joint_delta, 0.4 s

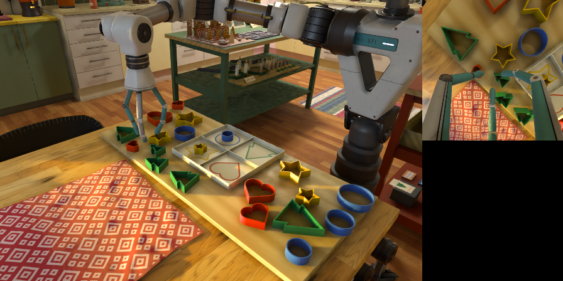R joints 117 55 -113 78 -79 84 85, 632 -345 73, -1 0 -100, -43 90 1, 48, tips 0 -31 200, 26 15 199, -26 15 199. Torso joints 216. Base. Camera 946 400 503, -52 -70 -50, -80 59 1

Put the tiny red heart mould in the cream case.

R483476478406520474530499t500500500i499499500m500500500 B500500500
